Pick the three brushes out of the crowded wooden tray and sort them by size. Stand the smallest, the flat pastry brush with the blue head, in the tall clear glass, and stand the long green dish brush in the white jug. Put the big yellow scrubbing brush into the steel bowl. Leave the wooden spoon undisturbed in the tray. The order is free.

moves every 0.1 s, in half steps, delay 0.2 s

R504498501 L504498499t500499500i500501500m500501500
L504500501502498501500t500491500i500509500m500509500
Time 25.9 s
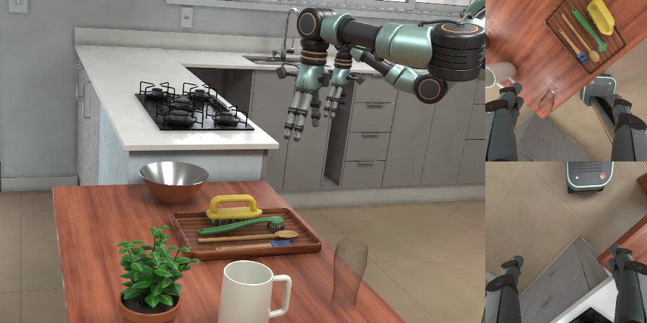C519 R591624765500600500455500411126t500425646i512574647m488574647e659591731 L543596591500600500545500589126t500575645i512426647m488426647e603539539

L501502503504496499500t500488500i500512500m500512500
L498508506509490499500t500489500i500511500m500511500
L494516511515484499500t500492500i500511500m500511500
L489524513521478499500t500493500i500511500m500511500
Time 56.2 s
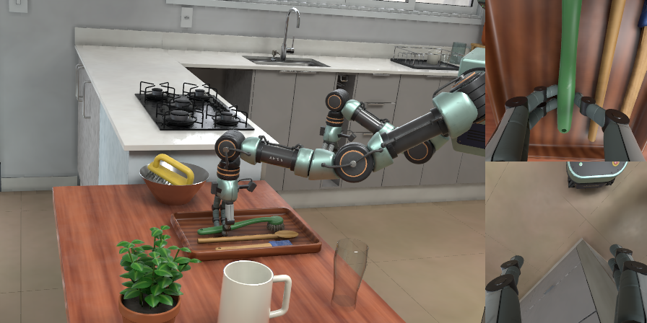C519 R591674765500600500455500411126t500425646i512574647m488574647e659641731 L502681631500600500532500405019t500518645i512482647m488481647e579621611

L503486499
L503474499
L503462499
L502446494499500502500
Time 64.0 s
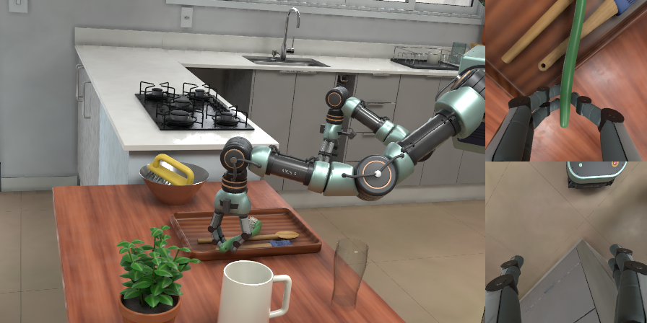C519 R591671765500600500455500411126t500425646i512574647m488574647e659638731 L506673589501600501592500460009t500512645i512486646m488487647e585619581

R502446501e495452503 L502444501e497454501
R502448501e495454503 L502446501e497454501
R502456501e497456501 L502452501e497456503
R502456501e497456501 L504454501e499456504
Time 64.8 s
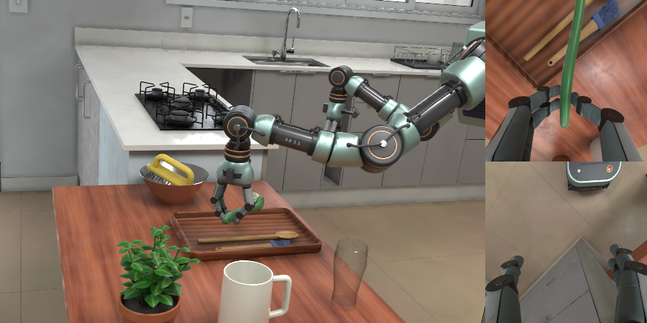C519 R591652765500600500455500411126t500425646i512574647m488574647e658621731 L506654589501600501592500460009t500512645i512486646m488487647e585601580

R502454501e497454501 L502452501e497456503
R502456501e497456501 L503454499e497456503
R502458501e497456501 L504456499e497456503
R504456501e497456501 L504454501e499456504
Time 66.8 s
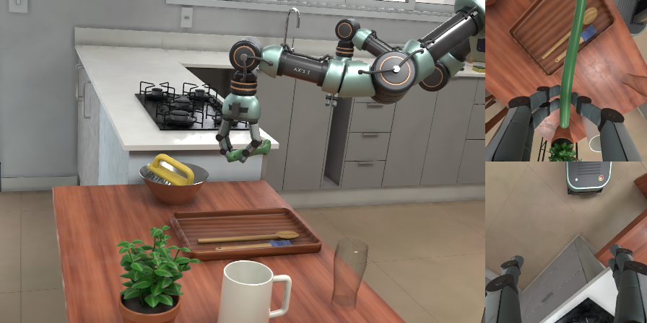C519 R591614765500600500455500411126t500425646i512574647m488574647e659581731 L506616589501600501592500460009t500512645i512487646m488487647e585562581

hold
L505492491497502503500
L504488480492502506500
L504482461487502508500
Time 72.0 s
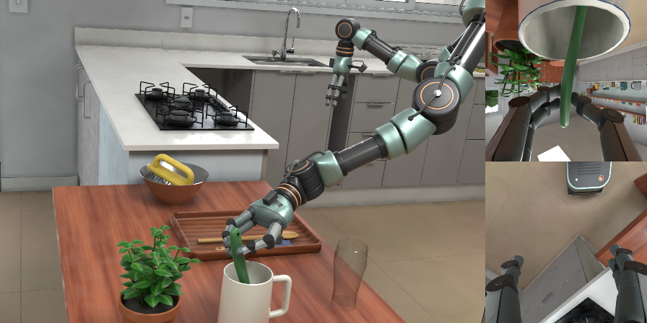C519 R591614765500600500455500411126t500425646i512574647m488574647e659581731 L507634506444534425579493438009t500513646i512487646m488487647e607572565

L506492502t500502500i500498500m500498500
L506492502t500503500i500497500m500497500
L503492503t500504500i500496500m500496500
L503492503t500512499i500488500m500488499
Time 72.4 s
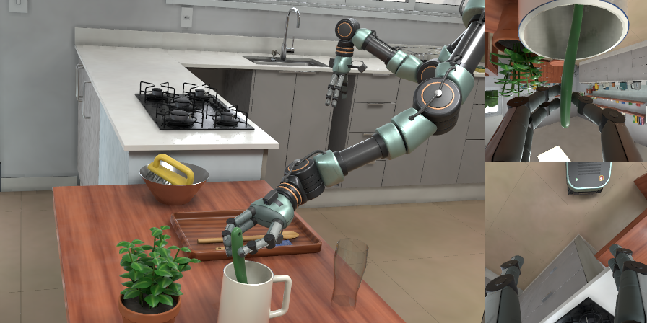C519 R591614765500600500455500411126t500425646i512574647m488574647e659581731 L508634507444534425579493438013t500515646i512485646m488485647e607572565

L506490506t500519499i500481500m500482499
L511486512t500524499i500475500m500476499
L519478521t500518500i500482500m500481500
L526470529
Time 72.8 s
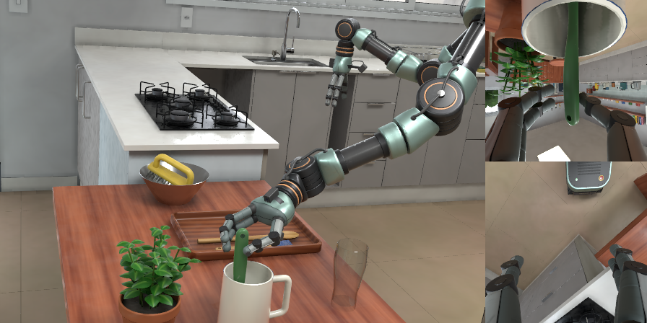C519 R591614765500600500455500411126t500425646i512574647m488574647e659581731 L508633507444534425579493438041t500530646i512471647m488472647e608572564

L531468540500502500500
L531472548499504496500
L523484552497510489500
L518496554495516482500
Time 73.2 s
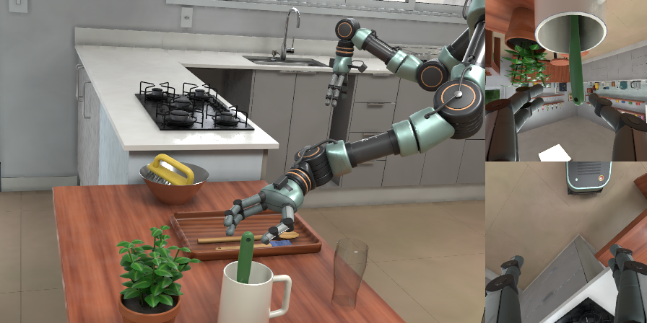C519 R591614765500600500455500411126t500425646i512574647m488574647e659581731 L513627514443535425578493438069t500543646i512457647m488457647e616571557

L513510559495522475500
L509516557494526473500
L508522561495528471500
L509522562495528471500
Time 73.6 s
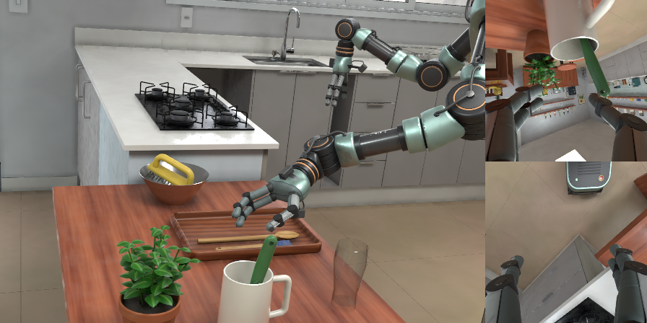C519 R591614765500600500455500411126t500425646i512574647m488574647e659581731 L516628526440541432568481429069t500544646i512457647m488457647e622570553

L509522564495528471500
L510520560495528471500
L511520562495530471500
L511520562495530471500
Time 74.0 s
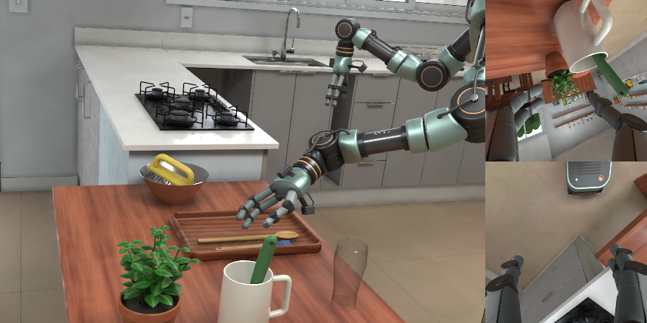C519 R591614765500600500455500411126t500425646i512574647m488574647e659581731 L517633539437551442547465419069t500544646i512457647m488457647e624571553

L511520562494530473500
L513520563496530473500
L515520559496530473500
L514518561496530473500
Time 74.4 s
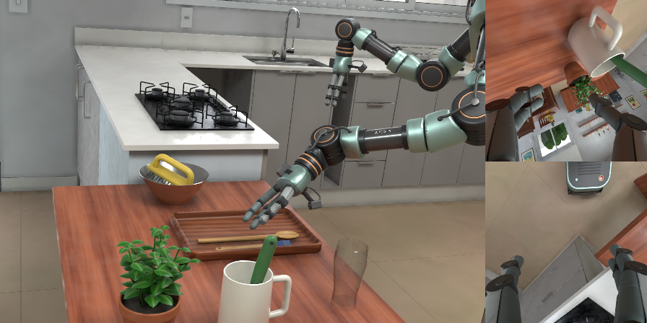C519 R591614765500600500455500411126t500425646i512574647m488574647e659581731 L519639552437562453520455413069t500544646i512457647m488457647e626573555

L514518561494532473500
L516520562496532473500
L516520560496532473500
L516520560496532473500
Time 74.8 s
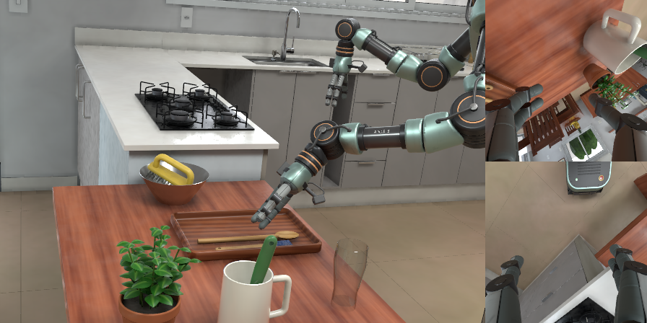C519 R591614765500600500455500411126t500425646i512574647m488574647e659581731 L522643565441572464492451413069t500544646i512457647m488457647e627575558

L517518558498532474500
L517518558498532474500
L517518558497534476500
L518516556497534476500
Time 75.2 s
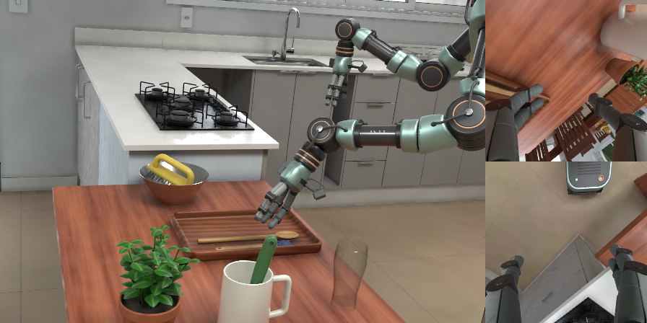C519 R591614765500600500455500411126t500425646i512574647m488574647e659581731 L524648576448581474467452419069t500544646i512457647m488457647e626578562

L518516554497532476500
L520516555498532474500
L520516555499534477500
L520516555499534477500
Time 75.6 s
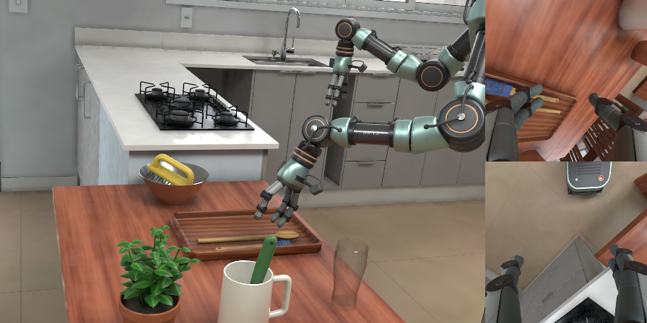C519 R591614765500600500455500411126t500425646i512574647m488574647e659581731 L528653589459590484438460432069t500544646i512457647m488457647e625582568

L519516552499534477500
L519514552501534477500
L521514551502534475500
L519514550502534475500
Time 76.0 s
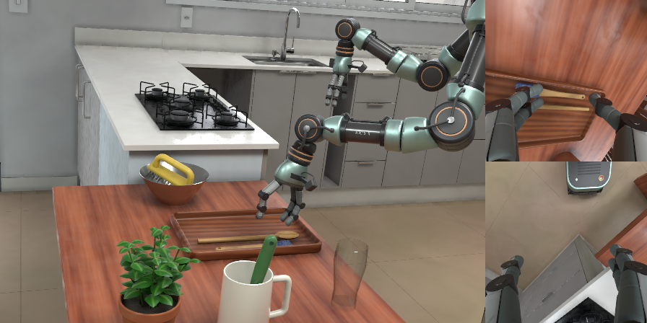C519 R591614765500600500455500411126t500425646i512574647m488574647e659581731 L532657600472596492418472450069t500544646i512457647m488457647e622585576

L519514550501534477500
L522512549501534477500
L522510543502530480500
L519508538501526484500
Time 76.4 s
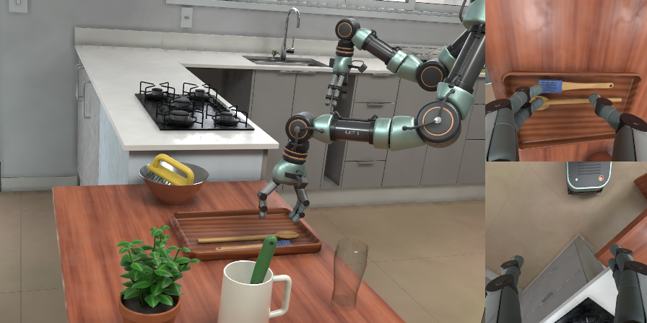C519 R591614765500600500455500411126t500425646i512574647m488574647e659581731 L536660610486599497406486470069t500544646i512457647m488457647e618586585

L515504526502518488500
L509502518501512492500
hold
hold
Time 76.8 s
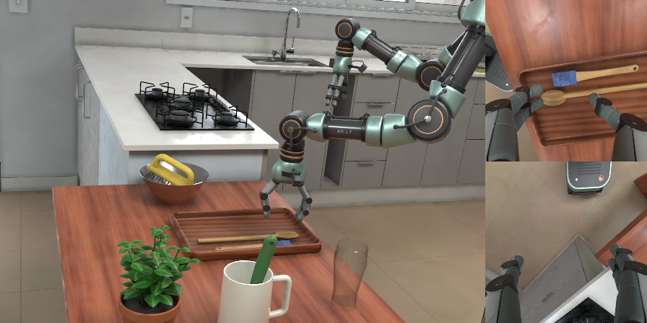C519 R591614765500600500455500411126t500425646i512574647m488574647e659581731 L540662618499600500401499489069t500544646i512457647m488457647e614587592

hold
hold
hold
L501498498
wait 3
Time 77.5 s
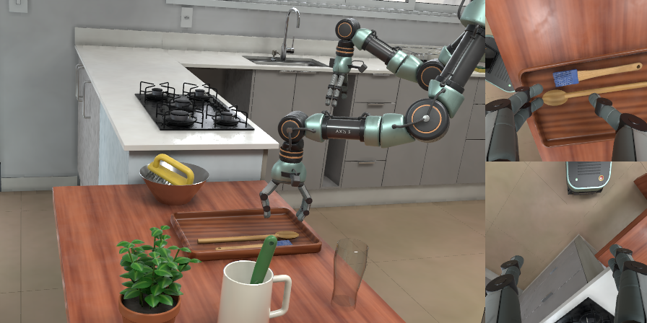C519 R591614765500600500455500411126t500425646i512574647m488574647e659581731 L540662619500600500401500490069t500544646i512457647m488457647e614587593

L502508501
L502518501
L502534501
L502548501
L502556501
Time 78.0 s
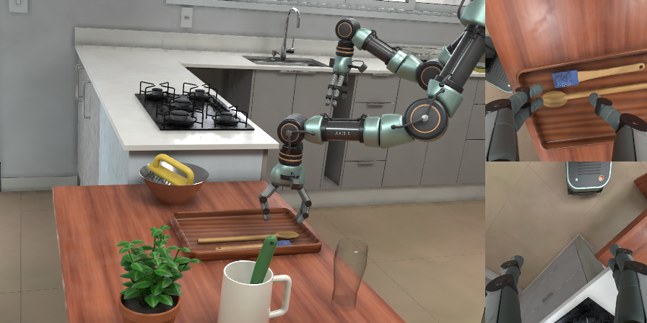C519 R591614765500600500455500411126t500425646i512574647m488574647e659581731 L540664619500600500401500490069t500544646i512457647m488457647e613586594

L500556500
L503546499
L503532499
L503520499
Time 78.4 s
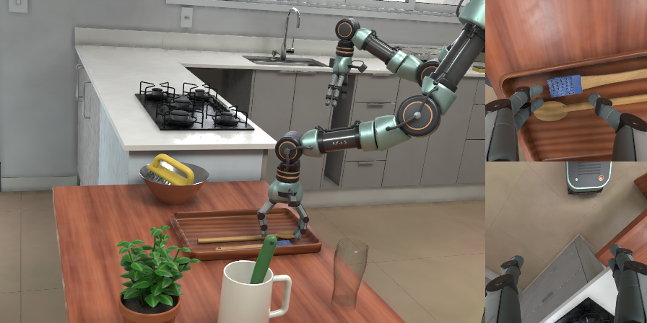C519 R591614765500600500455500411126t500425646i512574647m488574647e659581731 L540677619500600500401500490069t500544646i512457647m488457647e610586599

L502508501
L502502501
hold
hold
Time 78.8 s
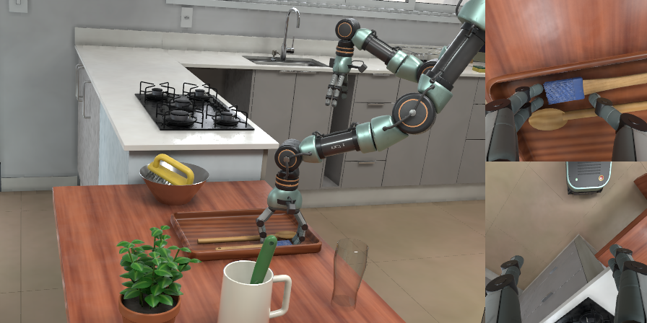C519 R591614765500600500455500411126t500425646i512574647m488574647e659581731 L540681619500600500401500490070t500544646i512457647m488457647e608585601

Lt500501500
L502498501
L501500503500502500500
hold
L502502501
L502504501
L502504501
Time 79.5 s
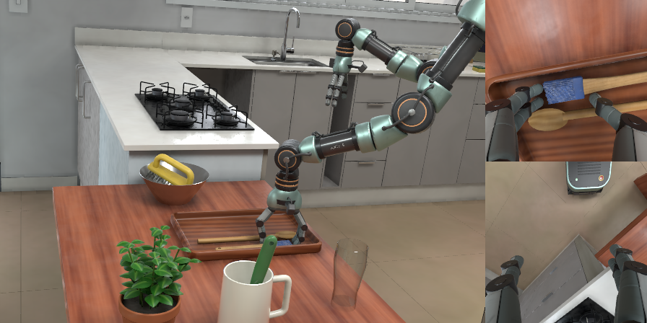C519 R591614765500600500455500411126t500425646i512574647m488574647e659581731 L539681619500600500400500491070t500544646i512457647m488457647e608585602

L504498499
hold
L503498499
hold
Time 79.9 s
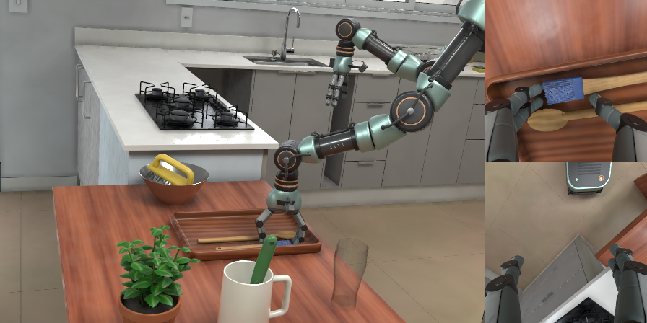C519 R592614765500600500455500411126t500425646i512574647m488574647e659581731 L539682619500600500400500491071t500544646i512457647m488457647e607584602

Lm500501500
hold
Lt500495500i500505500m500505500
hold
Li500505500m500505500
L502498501t500495500i500505500m500505500
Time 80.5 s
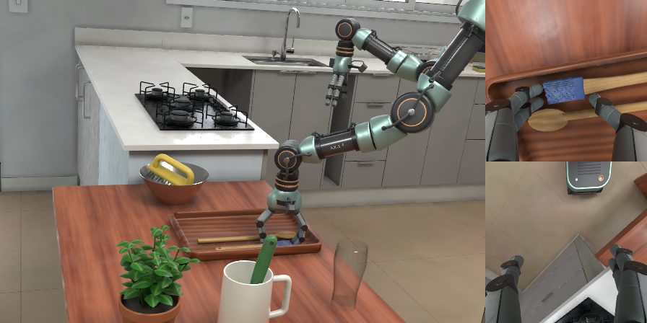C519 R592614765500600500455500411126t500425646i512574647m488574647e659581731 L539682619500600500400500491067t500543646i512458647m488458647e607585602

Lt500495500i500501500m500505500
Lt500495500i500499500m500505500
Lt500501500m500505500
Lt500501500m500505500
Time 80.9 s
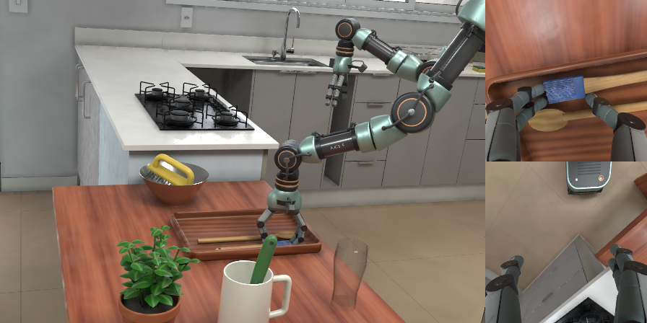C519 R592614765500600500455500411126t500425646i512574647m488574647e659581731 L539681619500600500400500491060t500538646i512460647m488463647e607585602

Lt500498499i500501500m500501500
Lt500493499i500504500m500503500
Lt500490498i500507499m500505499
Lt500490499m500507499
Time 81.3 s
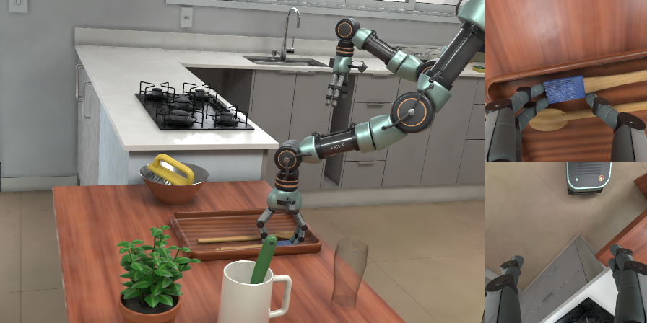C519 R592614765500600500455500411126t500425646i512574647m488574647e659581731 L539681619500600500400500491059t500538646i512459647m488466647e607585602

Li500508500m500508499
Lt500491499i500507500
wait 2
L502494501
L502488501
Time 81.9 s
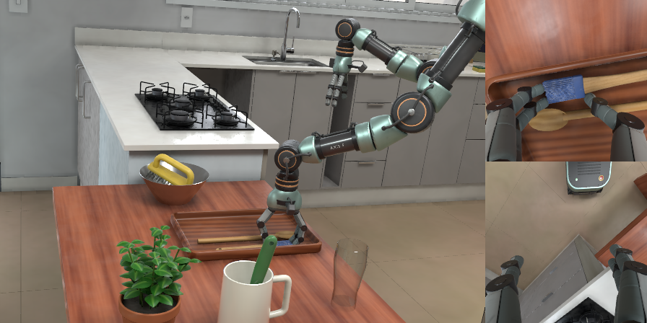C519 R591614765500600500455500411126t500425646i512574647m488574647e659581731 L540681619500600500400500491056t500536646i512460647m488466647e607585602

L501474498
L501462496502500501500
L500454494503498503500
L501450490504494506500
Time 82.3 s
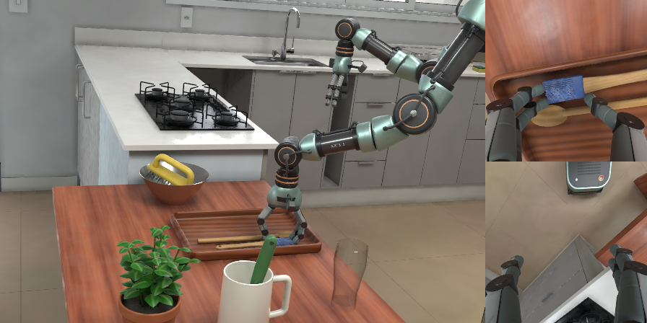C519 R591614765500600500455500411126t500425646i512574647m488574647e659581731 L539678619500600500400500491056t500536646i512460647m488466647e609585601

L499454485512486508500
L499462479518482510500
L496472473521478513500
L497476470524476516500
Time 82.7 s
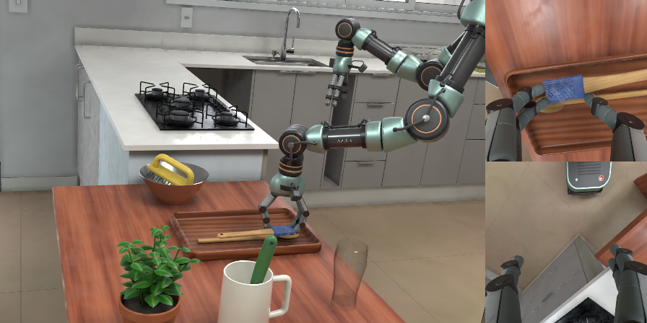C519 R592614765500600500455500411126t500425646i512574647m488574647e659581731 L539669617495600506401496484056t500536646i512460647m488466647e614586593

L497476470526474517500
L500474468526474517500
L502472469526474517500
L503472470526474517500
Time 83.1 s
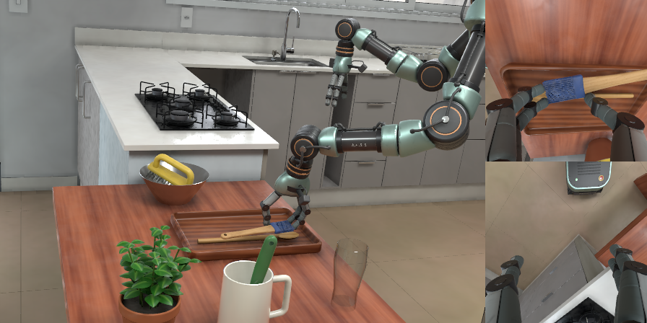C519 R591614765500600500455500411126t500425646i512574647m488574647e659581731 L537664611482596521406490466056t500536646i512460647m488466647e620585578

L504472468528474517500
L504472468526474517500
L505472466526472517500
L506470468526472517500
